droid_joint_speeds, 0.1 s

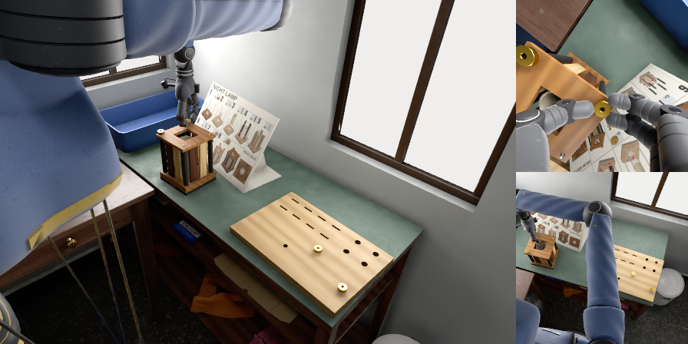R joints 84 -4 -105 74 -74 -2 142, 744 230 962, -1 0 -100, 90 43 -1, 18, tips 0 -23 159, 15 17 160, -15 17 160. Torso joints 909. Camera -178 -670 1611, 70 44 -56, 56 -83 5

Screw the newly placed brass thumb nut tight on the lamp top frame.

[0.19, -0.08, -0.35, 0.04, 0.30, 0.26, -1.76, 0.84, 0.000, -0.016, 0.000, 0.000, 0.015, 0.001, 0.000, 0.014, 0.000, 0.018]
